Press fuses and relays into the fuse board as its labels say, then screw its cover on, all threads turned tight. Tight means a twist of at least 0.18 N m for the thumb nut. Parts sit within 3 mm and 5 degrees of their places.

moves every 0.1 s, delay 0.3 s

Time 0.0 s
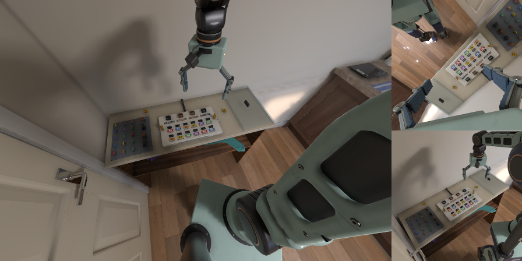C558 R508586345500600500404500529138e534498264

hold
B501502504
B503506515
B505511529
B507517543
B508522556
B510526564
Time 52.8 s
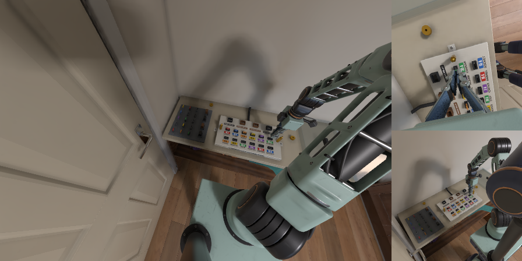C558 R608658342500600500473500404003e582521293

hold
R500501500
R500503500
R500507500
R500509500
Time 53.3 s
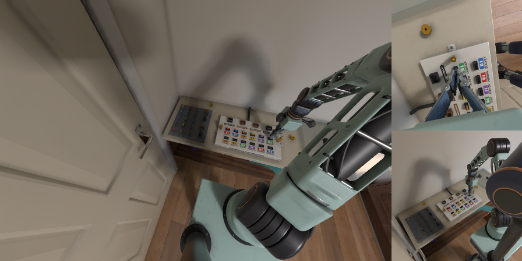C558 R608658342500600500473500404003e582521294

R500511500
R500514499
R500514499
R500511499
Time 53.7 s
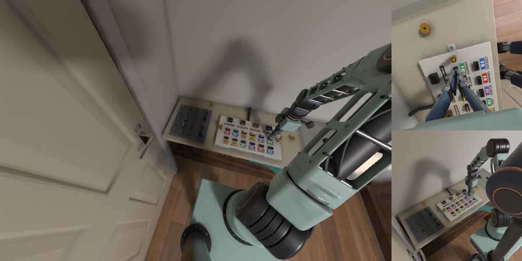C558 R608660342500600500473500404003e583522295

R500506499
R500500499
R500499499
R500498499
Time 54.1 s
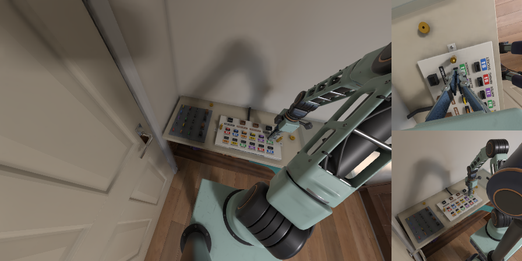C558 R609662343501600500473500404003e583523296

hold
hold
hold
R500499499500500500510
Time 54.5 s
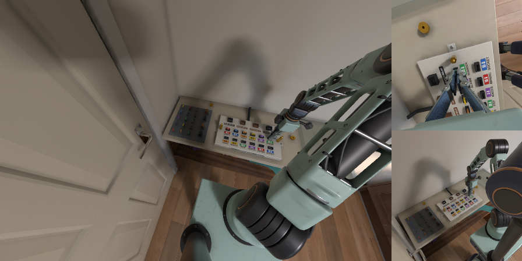C558 R608662342500600500473500404003e583523295

R500499499500500500508
hold
hold
R500501501
hold
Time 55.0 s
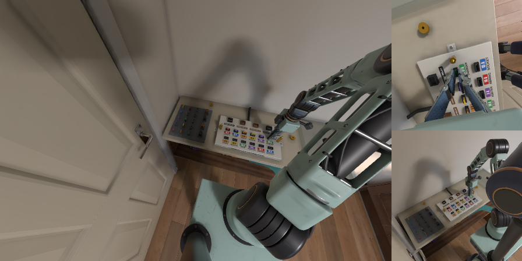C558 R608661342500600500473500404014e583522295

hold
hold
R500493500
R499487500
R492483500500502500500
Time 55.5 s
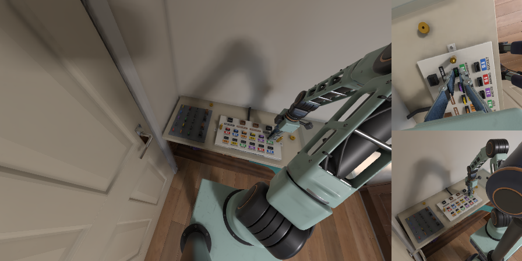C558 R608662342500600500473500404014e583523295

R481483502500506500500
R463488505500512500500
R447495506500518500500
R436500506499522501500
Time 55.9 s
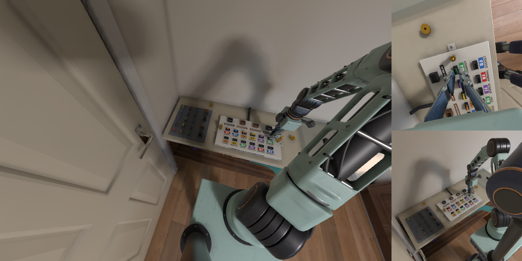C558 R606656342500600500471500404014e579518293

R430500508499524501500
R428500508500524500500
R426500508500525500500
R427500507500525501500
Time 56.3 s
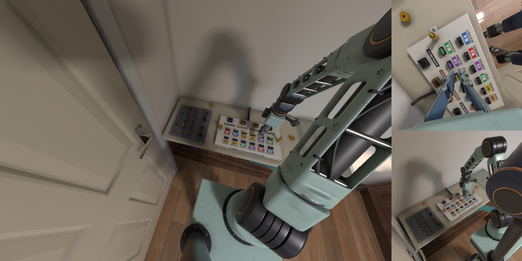C558 R583654345500600500445500416014e563514296

R429500508500525501500
R428500508500525501500
R427500507500525500500
R427500507500525500500
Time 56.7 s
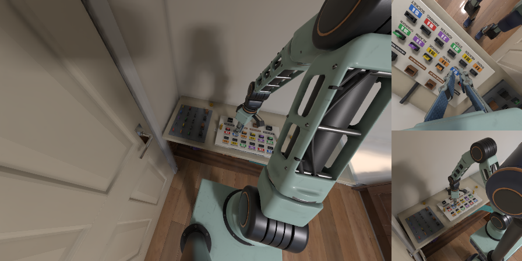C558 R551654348500600500419500442014e544512299

R428500507500525501500e454507501
R427500507500525501500e454510500
R428500508500524501500
R430501507500524501500
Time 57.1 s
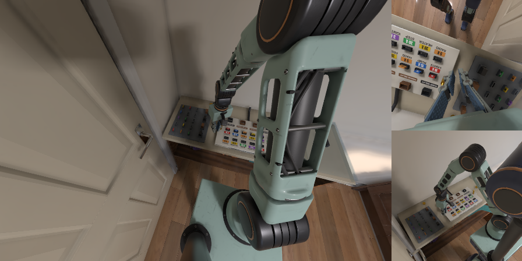C558 R521654352501600500403501476014e525514301

R436501506500522500500
R450504504500517500500
R465508503501512501500
R482509502501507501500
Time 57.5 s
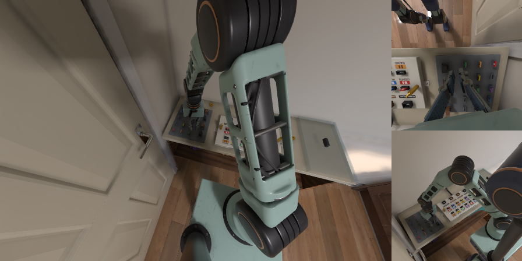C558 R490654355500600500401500512014e506520300

R494508501
R500505501
hold
hold
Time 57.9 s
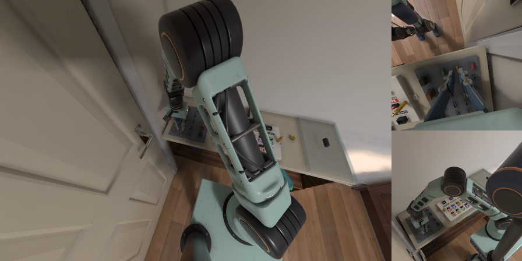C558 R477657356501600500404501527014e500524301

hold
hold
R500507500
R500514499
R500516500
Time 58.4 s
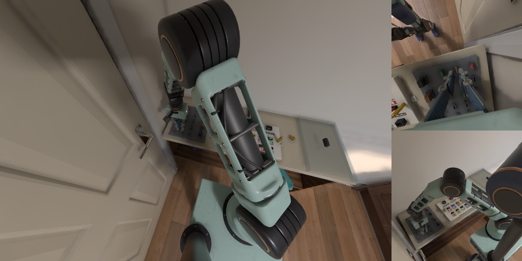C558 R477658356500600500404500527014e500524301

R500513500
R500508500
hold
R500501500
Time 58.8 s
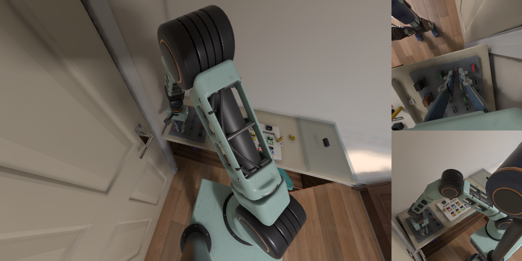C558 R477663356500600500404500527014e499527304

R500500500500500500486
hold
hold
hold
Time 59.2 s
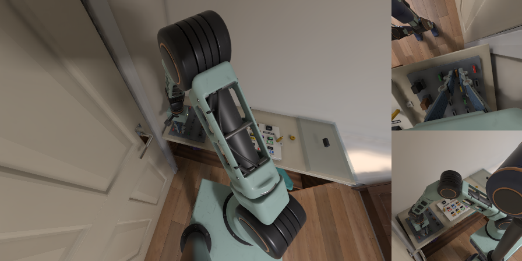C558 R477665356500600500404500527014e498528304

hold
hold
hold
hold
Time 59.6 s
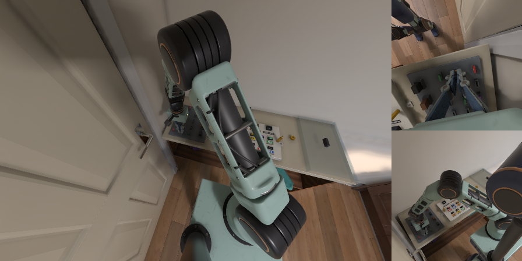C558 R477664356500600500404500527003e498528304

R500494500
R501486500
R506477499500496500500
R514473497500490500500
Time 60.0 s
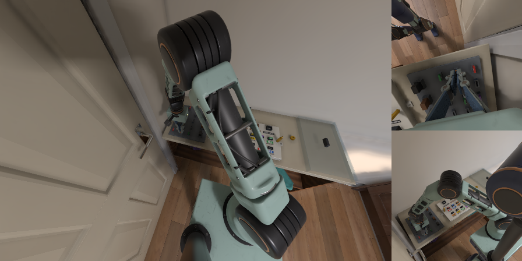C558 R477664356500600500404500527003e499527304

R527479495499482500500
R539487493499474500500
R550495492499467500500
R556499491500462500500
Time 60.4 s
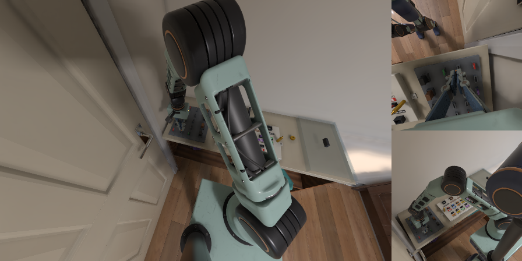C558 R481655355500600501401500516003e506520300

R560500490500460500500
R558499490500461500500
R560500489500460499500
R559500489500460499500
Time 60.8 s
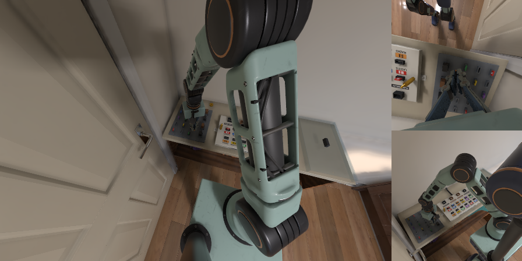C558 R503653351499600500406500466003e522514300

R555500490499462500500
R550501491499466500500
R539505494500474499500
R527510495501482499500
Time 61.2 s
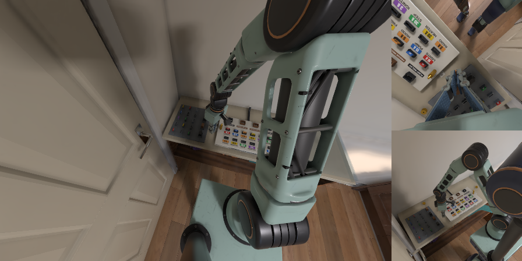C558 R529653347500600500441500419003e540511298

R514512498500490499500
R504510499500496500500
R500506500
hold
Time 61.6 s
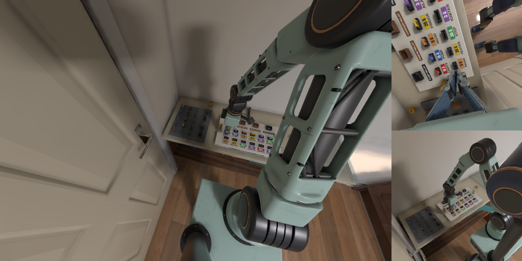C558 R544655344500600500472500404003e549512299

hold
hold
hold
R502502499
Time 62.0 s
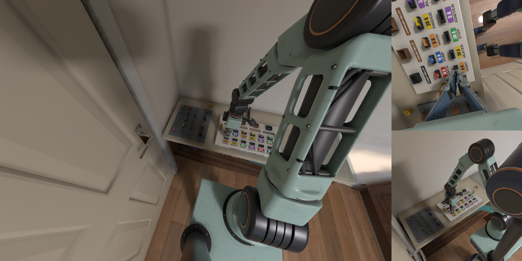C558 R544658344500600500474500404003e549512300

R503504499500501500500
R502507499
R501510500
R500512500
R500513499
R500514499
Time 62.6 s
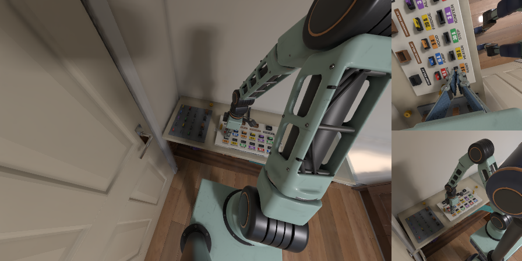C558 R545660344500600500473500404003e549514302

R500511500
R500506500
R500501499e496500499
R500499499
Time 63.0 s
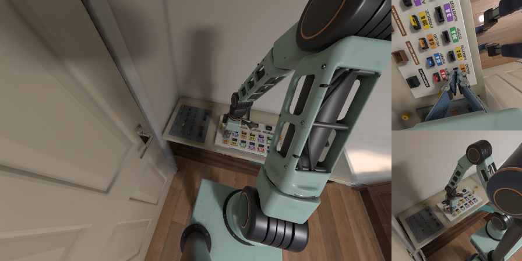C558 R545662344500600501473501404003e549515304

R500498500
hold
hold
hold
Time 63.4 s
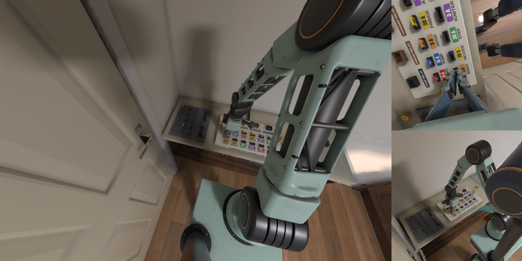C558 R545662344500600500473500404003e548514303

R500499500500500500510
R500499500500500500508
hold
hold
hold
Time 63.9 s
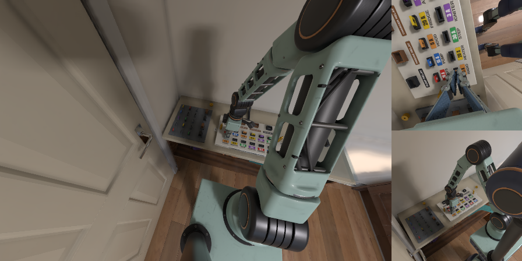C558 R545662344500600500473500404011e548515303

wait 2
R500494499
R499488500
R494483502500504500500
R487482506500510500500
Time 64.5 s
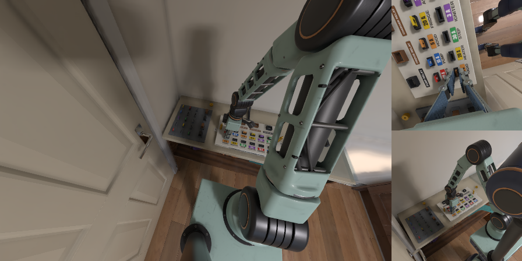C558 R545661344500600500473500404014e548514302

R474488510499518500500
R462495514499526500500
R451500519500534500500
R446500521500538499500
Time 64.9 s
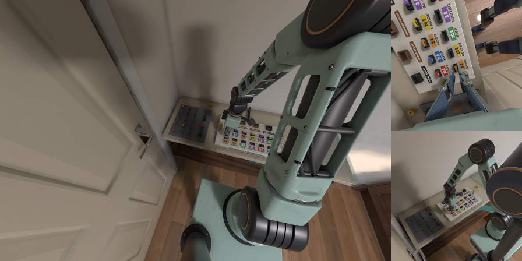C558 R541654345500600500463500407014e544511298

R444500521500539500500
R443501521500539500500
R443501521500540500500
R444500520501539500500
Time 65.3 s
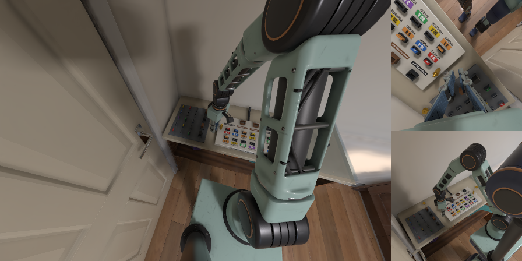C558 R520654353500600500422500437014e528515303

R446500520501538500500
R452501518501534501500
R464505514500526501500
R475508509500518501500
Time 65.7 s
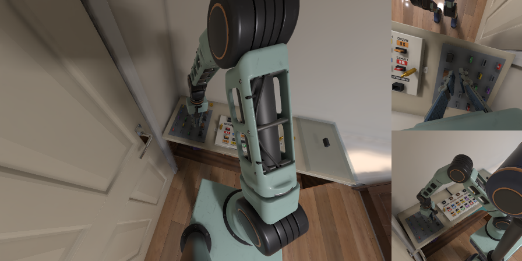C558 R495654362501600500400501491014e510522305

R488509505501510500500
R496508502
R500505500
hold
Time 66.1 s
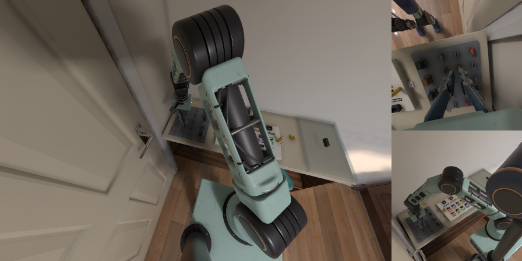C558 R481656368500600499403500525014e502528307

hold
hold
hold
R500507500
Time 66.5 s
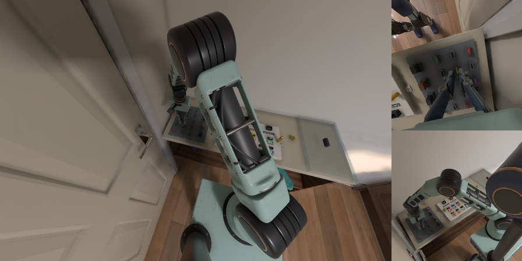C558 R480658368500600500404500527014e501529307

R500514500
R499516500
R500513500
R500507500
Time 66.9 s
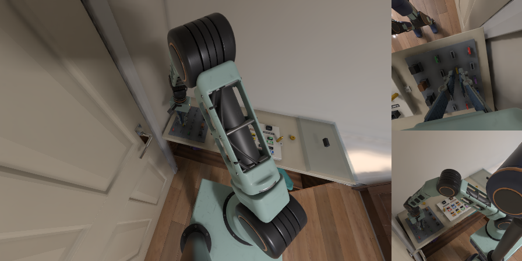C558 R480661368500600500404500527014e501530309

R500503500
hold
hold
R500500500500500500486
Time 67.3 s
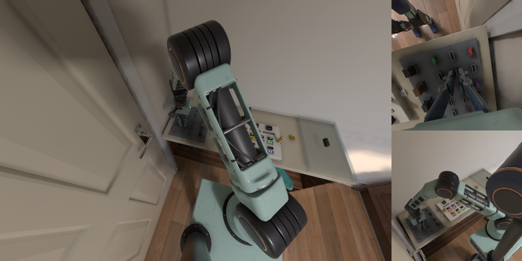C558 R480664368500600500404500527014e500533310

hold
hold
hold
hold
hold
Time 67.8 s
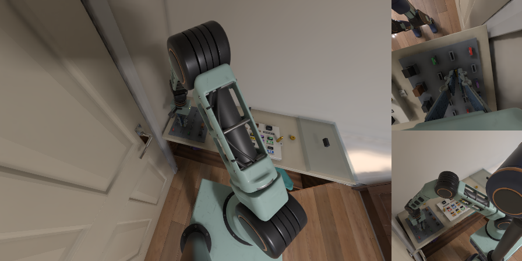C558 R480664368500600500404500527004e500533310

hold
hold
R500493500
R501486499500499500500
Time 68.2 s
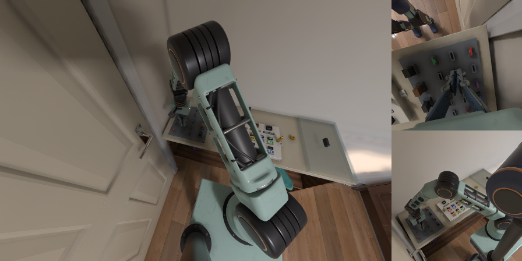C558 R480664368500600500404500527003e500533310

R507477497500496500500
R516473494500490500500
R532478489499481500500
R547487484499473500500
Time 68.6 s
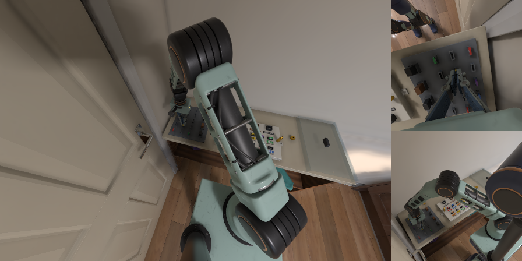C558 R481660368500600500403500525003e502529308

R559495480499467500500
R563499478500463500500
R566500476500461500500
R566500477499461500500
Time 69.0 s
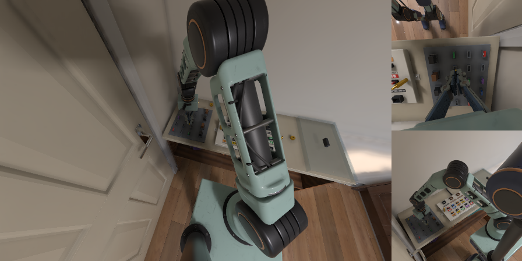C558 R496652362500600500400500494003e516519304

R567500477499461499500e540488490
R566500477500461499500e538490488
R563500477500462499500
R558501479500466499500
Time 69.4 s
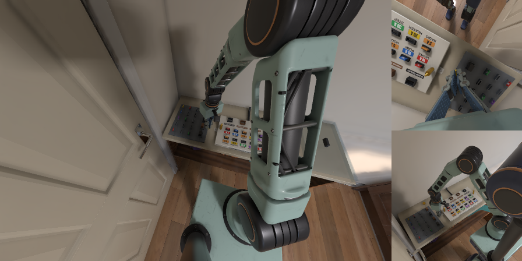C558 R524653352499600500419499441003e535512300

R547505483499472499500
R531510489499481500500
R516512495500490499500
R506511499
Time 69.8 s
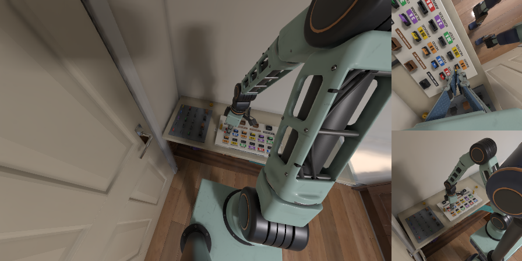C558 R551653343500600500460500408003e551510295

R501506500500499500500
hold
R500499500500500500500
hold
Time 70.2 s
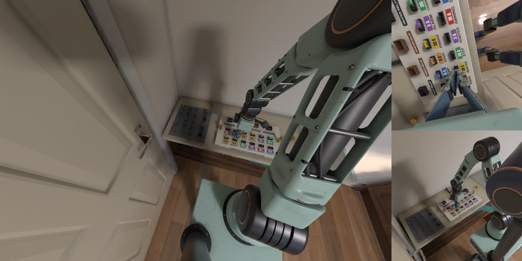C558 R557658340500600500473500404003e554512298

hold
hold
R499502500
R499505500500501500500
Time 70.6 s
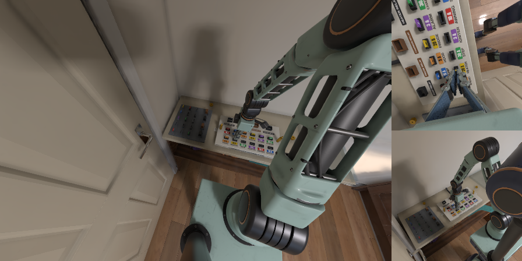C558 R557658340500600500473500404003e554512297

R499507500
R499509500
R500512500
R500514499
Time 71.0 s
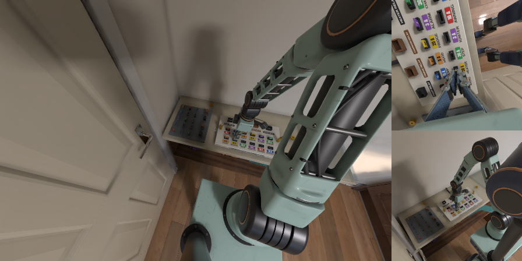C558 R556659340500600500473500404003e554513299

R500514499
R500513499
R499506499
R500501499
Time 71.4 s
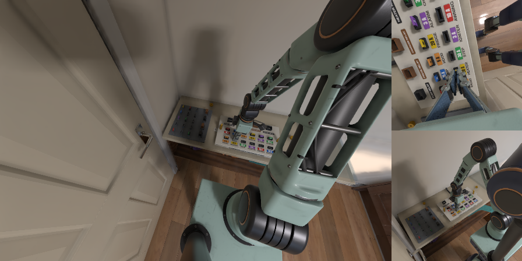C558 R556662341500600500473501404003e555514301

R500499499
hold
R500498500
hold
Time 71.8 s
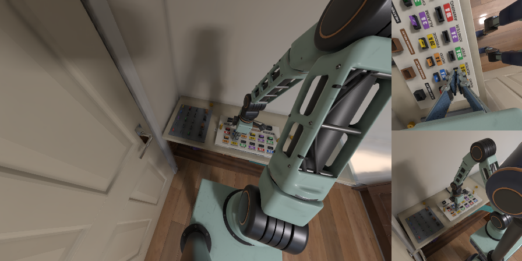C558 R556662340500600500473500404003e555514300

hold
R499499500500500500510
R499500500500500500508
hold
R501501500
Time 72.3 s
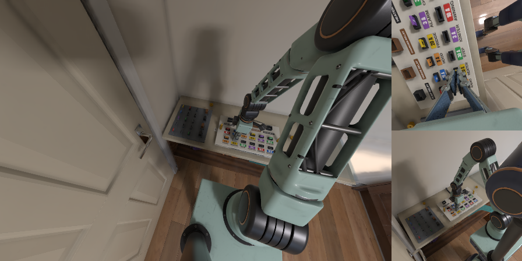C558 R556662340500600500473500404005e555514301

hold
hold
hold
hold
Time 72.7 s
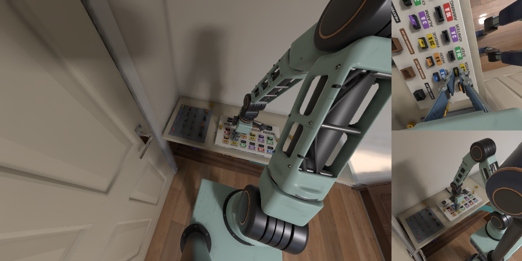C558 R556662340500600500473500404014e555514301

R500493500
R499487500
R493482501500504500500
R485482502500509500500
R473488505500518500500
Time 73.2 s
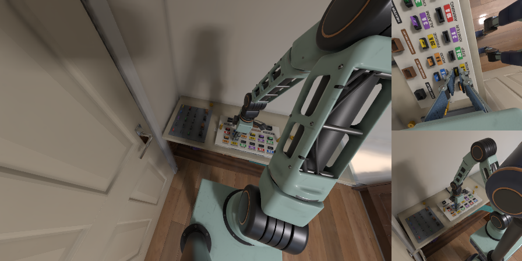C558 R556659340500600500473500404014e554513298

R461496507499526500500
R449500509499533500500
R443500510500537500500
R441500510500539500500
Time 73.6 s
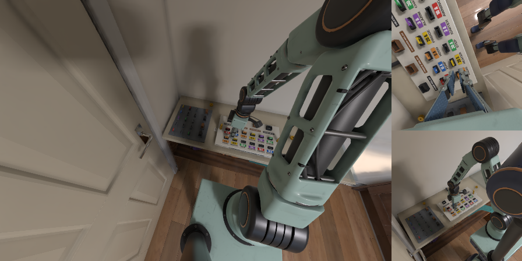C558 R545654343500600500449500414014e546510296

R441500511500540500500
R441501510500540500500
R440500510500540500500
R444500509500537501500
